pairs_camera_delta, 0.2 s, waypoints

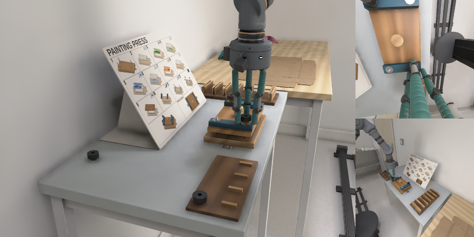R 183 -5 896, 2 93 38, 96 -13 26, 34. Base. Camera 416, -2 -93 -37

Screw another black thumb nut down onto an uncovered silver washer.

position x=+0 y=+0 z=+0 rotation rx=-1.3 ry=-48.0 rz=-19.3 | base forward=+0 left=+0 turn_left=+0.0
